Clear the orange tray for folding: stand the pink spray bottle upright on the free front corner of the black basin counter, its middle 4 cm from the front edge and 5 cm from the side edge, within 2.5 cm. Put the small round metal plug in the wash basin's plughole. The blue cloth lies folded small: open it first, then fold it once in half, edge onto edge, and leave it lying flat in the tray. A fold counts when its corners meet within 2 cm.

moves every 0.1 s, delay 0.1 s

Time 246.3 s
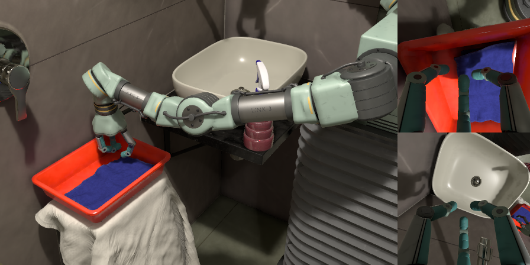C532 R538594616500600500440500420030t500477647i520512647m480512647e604556600 L442684510506599509597497476037t500525640i535480647m513507621e503634474

L527511495505496491500
L525511495504496492500
L518510497503498494500
L512510499
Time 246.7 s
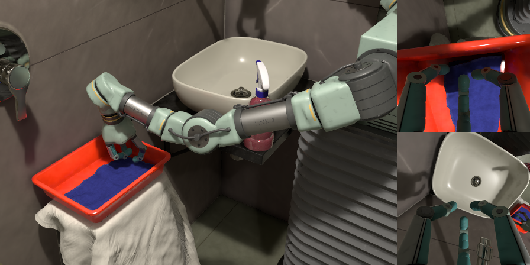C532 R538594616500600500440500420030t500477647i520512647m480512647e604556600 L449688509513598514597490480037t500525640i535480647m513507621e505642471

L507508499
L504507500
hold
hold
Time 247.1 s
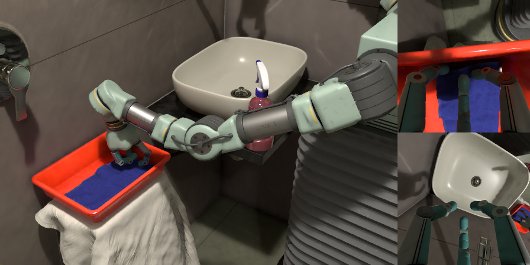C532 R538594616500600500440500420030t500477647i520512647m480512647e604556600 L451692509515598516597488480037t500525640i535480647m513507621e506644471

L501499500
L500498501
L499498501
L499498502
